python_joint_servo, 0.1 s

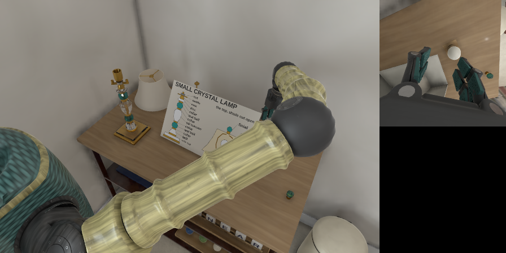R joints 123 38 35 79 125 66 56, 870 -388 172, 0 0 -100, -57 -82 0, 61. Torso joints 561. Base. Camera 30 -544 943, 58 40 -71, 54 -84 -3
arm.servo_j([2.155, 0.655, 0.607, 1.384, 2.179, 1.154, 0.978])
arm.gripper.move(0.061)
torso.move(0.561)
base.move(0.000, 0.000, 0.000)

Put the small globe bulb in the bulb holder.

arm.servo_j([2.136, 0.693, 0.585, 1.411, 2.148, 1.109, 0.972])
